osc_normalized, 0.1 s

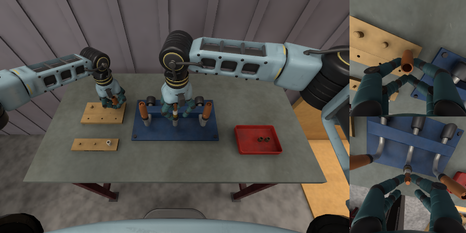R 439 -4 184, 0 -1 -100, 26 -96 1, 5, tips 18 -10 130, 19 11 131, -19 23 132, -19 -23 132. L 558 252 68, 0 0 -100, 38 -92 0, 16, tips 19 15 129, 19 -17 130, -19 -5 126, -19 5 126. Base. Head 0 57. Camera 125 2 632, 55 0 -84, 0 -100 0

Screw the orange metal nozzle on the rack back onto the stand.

[0.004, 0.023, 0.001, 0.005, 0.006, -0.329, 1.00, 0.000, 0.000, 0.000, 0.000, 0.000, 0.000, 0.000, 0.000, 0.000, 0.000, 0.000, 0.000, 0.000, 0.000, 0.048, 0.000, 0.000, 0.000, 0.98, 0.000, 0.007, 0.007, 0.000, 0.000, 0.000, 0.000, -0.008, 0.012, 0.000, 0.009, 0.012, 0.000, 0.000, 0.000, 0.000, 0.000]
